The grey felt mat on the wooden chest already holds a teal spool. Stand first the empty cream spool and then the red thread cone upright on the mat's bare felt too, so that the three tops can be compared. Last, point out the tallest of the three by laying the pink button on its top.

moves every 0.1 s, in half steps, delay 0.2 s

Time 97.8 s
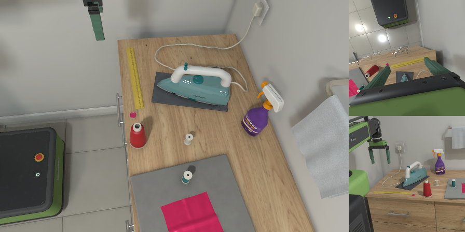C561 R453636403500600500482500598110e430569394

hold
R503500498500496500500
R508500491500490503500
R521500481498480507500
R531500471497468512500
R538498464495460514500
R541498461494458515500
R542496460493458513500
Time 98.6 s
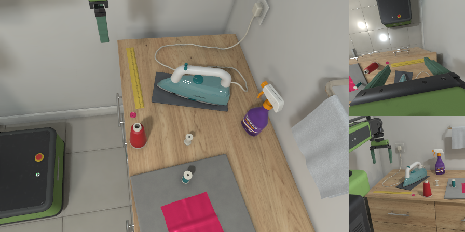C561 R456636400496600499470500596110e435569392

R541496458493458513460
R543494457491456512460
R541492458490456510460
R543492457489458511466
R544492459487458510500
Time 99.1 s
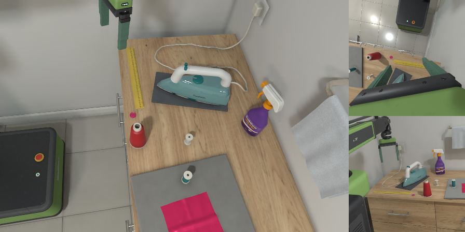C561 R465636391487599491440499580092e450569389

R546492457487458510500
R546490457486456508500
R546490457486456508500
R546488457485456507500
R546488457485458507500
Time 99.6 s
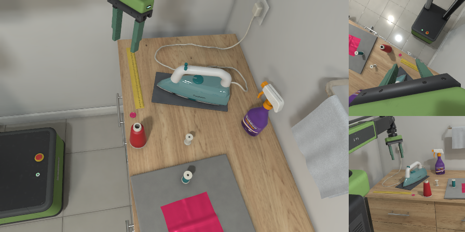C561 R475634381485596477417500555058e462569389

R546486457485458504500
R546486457485458504500
R548486458484456502500
R550484459484456502500
R550484459484456499500
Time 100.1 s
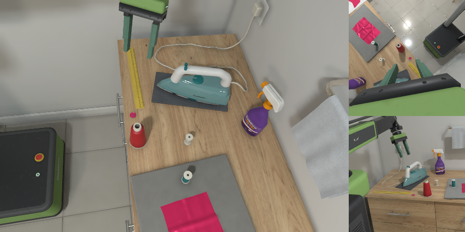C561 R486631371490592462403500524058e468569390

R550482459484456499500
R550482457483456498500
R551480458485458497500
R550480459484458495500
R551480461485456494500
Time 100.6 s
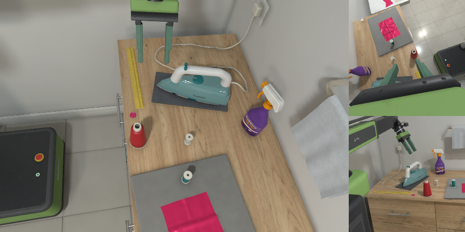C561 R496628363503587451400499493058e470569388

R552478463485456494500
R552478463485456494500
R552476463486456491500
R552476463487456490500
R550474464487458490500
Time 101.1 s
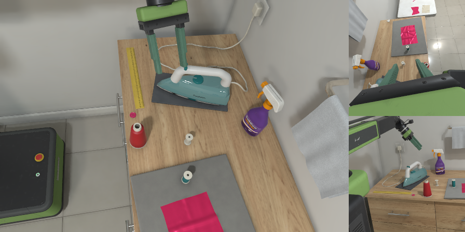C561 R508624353524581446408500460058e467569383

R550474467487458490500
R548476468489458489500
R539480472493466490500
R525486483495478494500
R514492492
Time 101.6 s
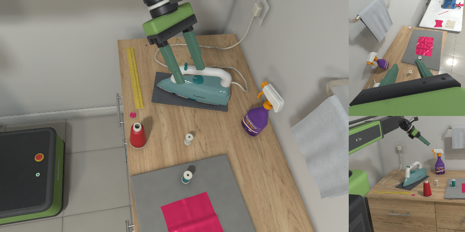C561 R521618344549572451429500429058e463569373

R506496498499496498500
hold
hold
hold
hold
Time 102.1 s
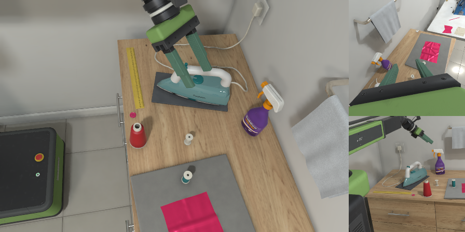C561 R524616342555570455437500422058e462569369

R500504500
R500512500e497514500
R500524500e497526500
R500536500e497538500
R500546500e499544498
R500554500e500550497
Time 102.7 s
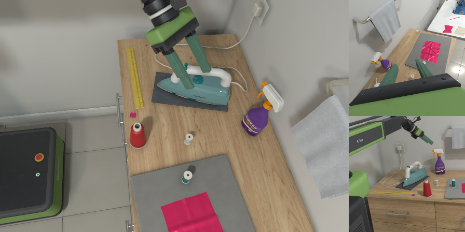C561 R524618342556570455437500422058e462571369

R500562500e504552495
R500566500e505552496
R500560500e502552499
R500560500e502552499
R500558500e499552498
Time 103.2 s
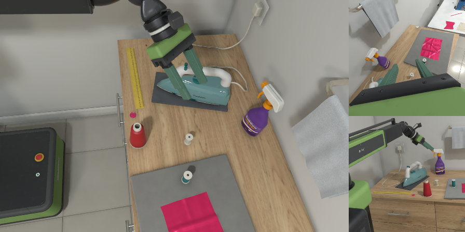C561 R524630342555571455437500422058e463583368

R500560500e502552499
R500560500e502552499
R500560500e500552500
R500558500e500552500
R501558502e500552500
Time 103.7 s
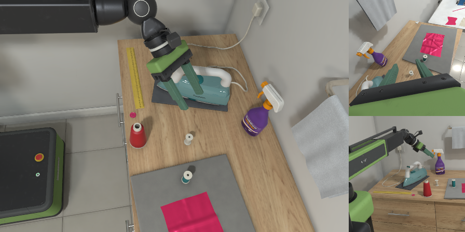C561 R524643342555571456437500422058e463595368

R501558502e500552500
R500558500e499552498
R500558500e499552498
R500560500e499552498
R500558500e499552498
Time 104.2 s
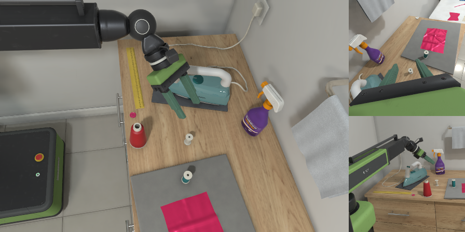C561 R524655342555571456437500422058e463608368

R500558500e499552498
R500558500e499552498
R500558500e499552498
R500558500e499552498
R500556500e499552498
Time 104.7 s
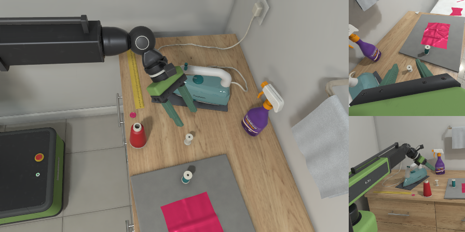C561 R524666342555571455437500422058e463620368

R500554500e497552500
R500546500498500497500e494552502
R500536500e494542502
R500524500e497526502
hold
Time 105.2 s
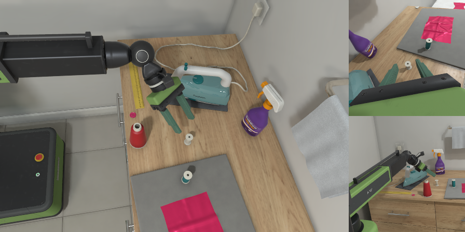C561 R524680342555570455437500422058e462633368

hold
hold
R503506498502500503500
R506514495505500506500
R516528488511500514500
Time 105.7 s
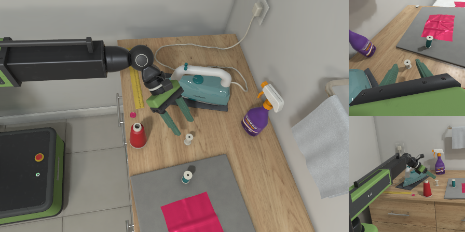C561 R524683342556570455437500422058e462636369

R524542482517500519500
R529550478522500526500
R529552478525500529500
R519548483523500530500
R513542490522500529500
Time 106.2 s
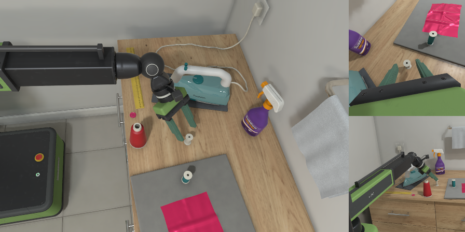C561 R528689339547579462437500422058e471636362

R506532495521500524500
R503524498517500519500
R500514497510500513500
R500508497505500506500
hold
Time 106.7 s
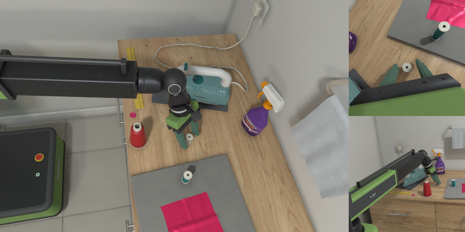C561 R531698337530593476437500422058e486636352

R500500500501500502500
hold
R500500500500500500460
R500500500500500500460
R500500500500500500460
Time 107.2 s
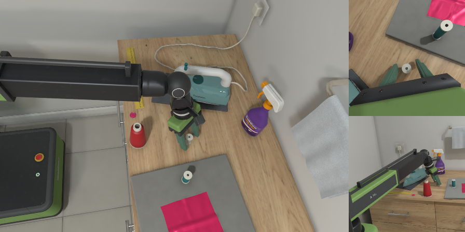C561 R531699336526594478437500422058e488636350

R500500500500500500460
R500500500500500500471
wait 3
R500496500
R500482500e500482500
R500466500e500466500
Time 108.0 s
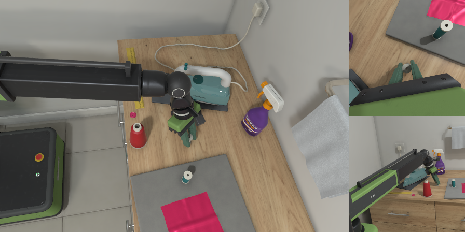C561 R531699336526594478437500422025e488636350

R500454500e500454500
R500456500e500456500
R500470500e500470500
hold
hold
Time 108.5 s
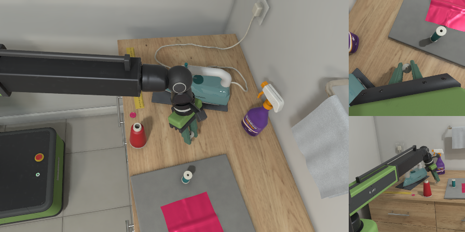C561 R531692336526594478437500422025e488629350

hold
R509500483500498500500
R519500463500494500500
R536500429500490500500
R548500405500488500500
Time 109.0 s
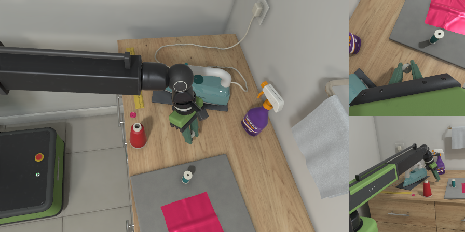C561 R532690335527594479437500422025e488627350

R556498392500488500500
R555498395499488498500
R540498421499490498500
R523500455
R510498480
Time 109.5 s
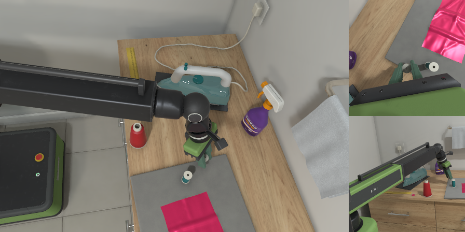C561 R543690314528594481445500417025e498627330

hold
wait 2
R500502500
R500510500e500510497
R500522500e500522497
R500532500e499532498
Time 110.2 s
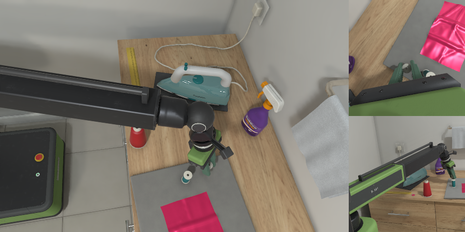C561 R544690310529594481446500416025e500627325

R500532500e499532498
hold
hold
hold
R500500500500500500533
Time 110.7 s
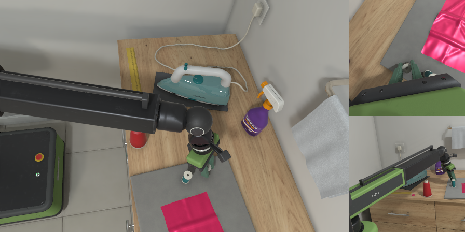C561 R544696309529594481446500416025e500633325

hold
R500500500
hold
hold
R500498500499500498500
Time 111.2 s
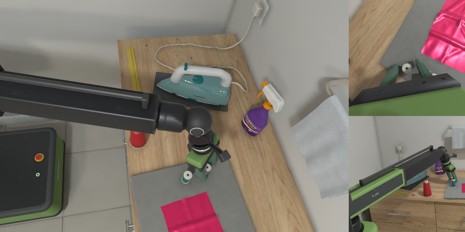C561 R544696309529594481446500416058e500633325

R501496502499500496500
R503488500494502489500
R503478500487504480500
R501466502481506472500
R495456506478506469500
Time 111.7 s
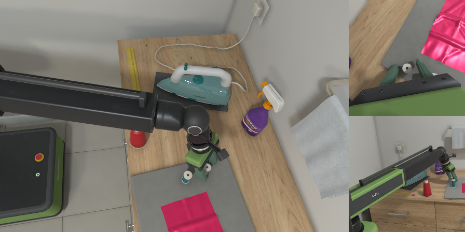C561 R545695309533592479446500416058e499633325

R478450514477510467500
R454448525478514469522
R430448536478516471500
R413448541479518476500
R404448549479520476500
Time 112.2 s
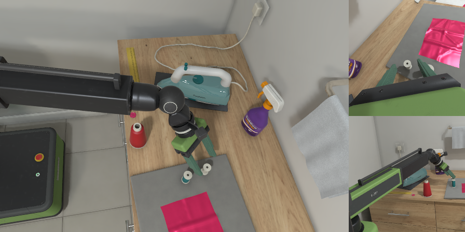C561 R540685313551577462439500420075e483633337

R399446550479522476500
R397446549479524479500
R397448549479524483500
R393460552483528488500
R389476555490530493500
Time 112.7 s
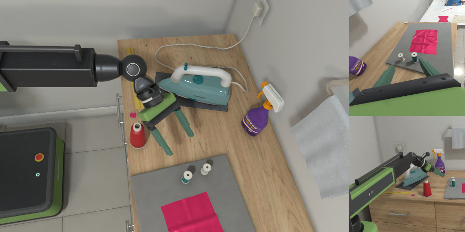C561 R517673324556560442428501431080e458633358

R388492558496532498500
R387506559502534503500
R399512555504532505500
R418512545505526504500
R445510530504518505500
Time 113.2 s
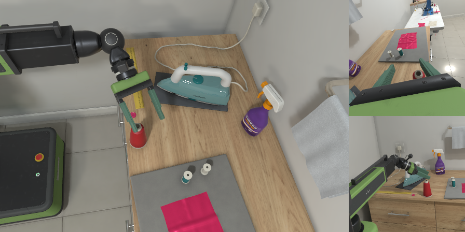C561 R493669337543554428414501449080e441633377

R469508516502512503500
hold
R497502502
hold
hold
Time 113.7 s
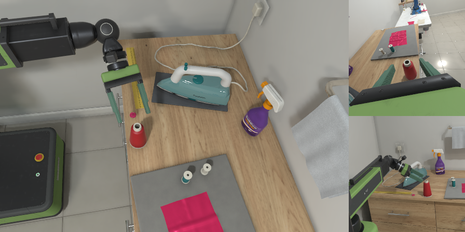C561 R483671342534556425409500459080e436633385

R499502498
R501508494504500502500
R504516489508500504500
R510534480516500508500
R514552469527500512500
R516562465534500514500
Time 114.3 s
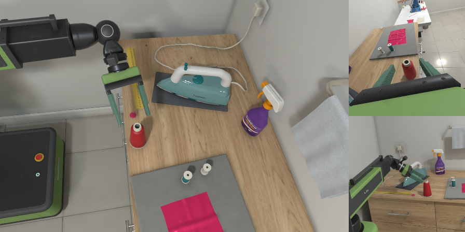C561 R483673341533559427409500459080e437633384

R514564466535500516500
R512554476531500514500
R508542484526500511500
R504526492518500507500
hold
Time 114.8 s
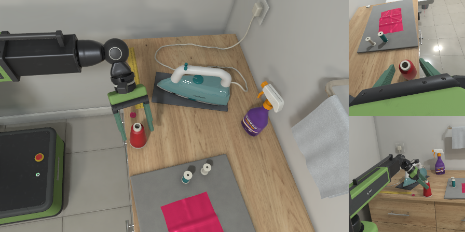C561 R486684334526577441409500459080e444633369

R502504499
hold
hold
R499500498500500500460
R499500498500500500460
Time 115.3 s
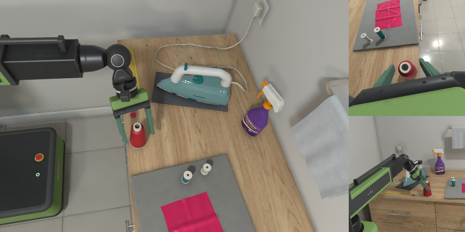C561 R487688333524582448409500459080e446633365

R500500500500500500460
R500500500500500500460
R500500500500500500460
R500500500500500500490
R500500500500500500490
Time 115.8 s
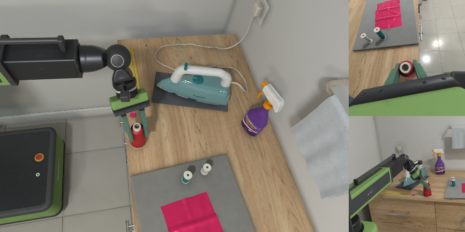C561 R487688333524582448409500459040e446633365

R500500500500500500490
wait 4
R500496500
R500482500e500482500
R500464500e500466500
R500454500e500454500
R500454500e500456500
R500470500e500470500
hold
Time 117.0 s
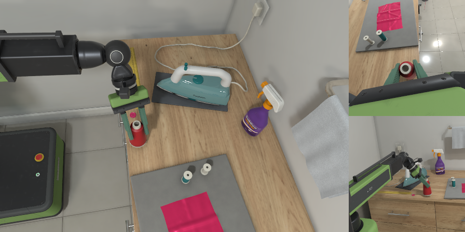C561 R487683333524582448409500459041e446628365

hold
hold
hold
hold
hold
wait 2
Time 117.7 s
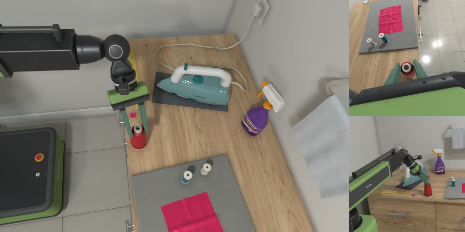C561 R487679333524582448409500459040e446624365

R500500500500500500465
R500500500500500500540
R500500500500500500540
R500500500500500500540
hold
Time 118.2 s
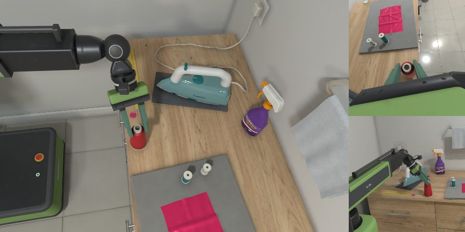C561 R487679333524582448409500459047e446624365

hold
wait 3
R500504500
R500516500e500516500
R500532500e500532500
R500546500e502544499
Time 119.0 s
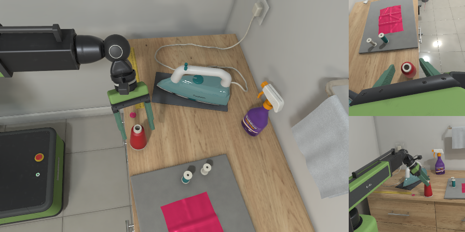C561 R487679333524582448409500459080e446624365

R500546500e500546500
R500536500e500536500
hold
hold
hold
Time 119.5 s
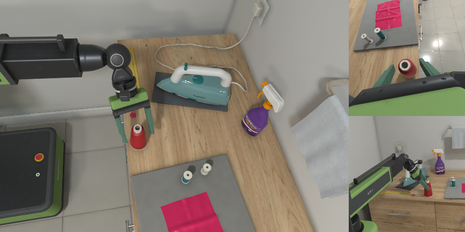C561 R487688333524582448409500459080e446633365

R504498495
R505500491500500500460
R505500491500500500460
R502500496500500500460
R500500497500500500460
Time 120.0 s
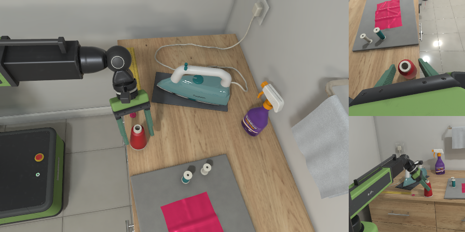C561 R487688332524582448409500459067e447633364

R500500500500500500460
R500500500500500500490
R500500500500500500490
R500500500500500500490
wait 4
R500494500
R500480500e500480500
R500464500e500464500
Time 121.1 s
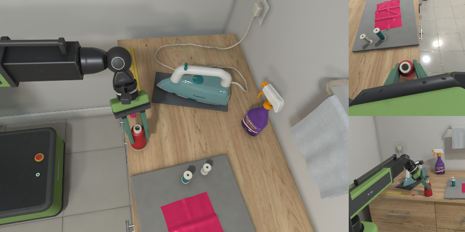C561 R487688332524582448409500459041e447633364

R500454500e500454500
R500456500e500456500
R500470500e500470500
hold
hold
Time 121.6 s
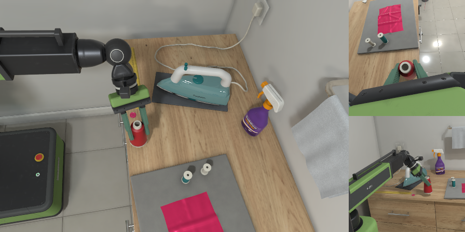C561 R487680332524582448409500459041e447626364

hold
R507500487
R516498472500498500500
R531500446
R542500427500498500500
R551498413500498500500
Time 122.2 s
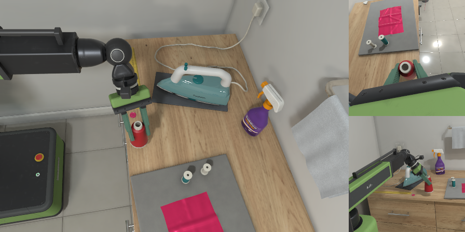C561 R489679329524582448409500459041e448625362

R552498410500496500500
R552498410
R552498410499496498500
R552498410
R548498418499498498500
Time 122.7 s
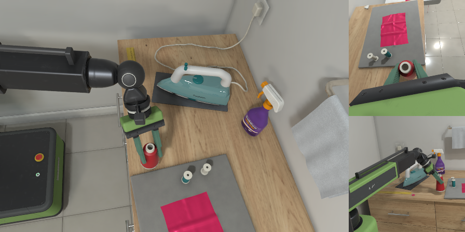C561 R499680311524582448410500457041e458625345

R535498440
R520498464500498500500
hold
hold
hold
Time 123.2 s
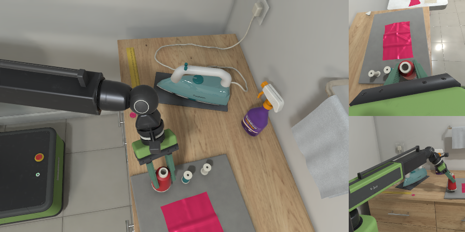C561 R509679295525582449410500456041e467625331

R500498500
hold
R500500500
R500510500e498512501
R500524500e498526501
R500536500e498538501
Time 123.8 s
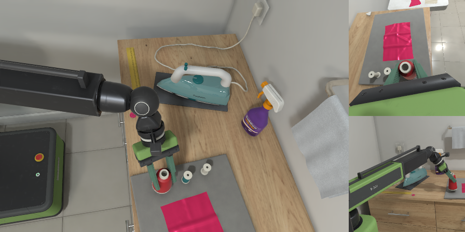C561 R509679294526582449411500455041e467624331

R500532500e498534501
R500518500e500520500
R500506500e500508500
hold
hold
